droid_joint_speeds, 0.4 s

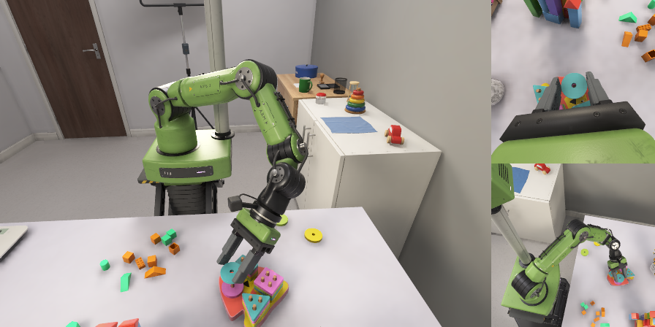R joints -58 68 -22 82 29 38 -95, 467 187 85, 40 -56 -72, -81 -58 0, 49. Torso joints 201. Camera 831 215 559, -86 2 -51, 4 100 -3

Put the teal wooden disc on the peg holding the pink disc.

[0.00, 0.02, 0.00, -0.04, 0.00, 0.03, 0.01, 0.57, 0.000]
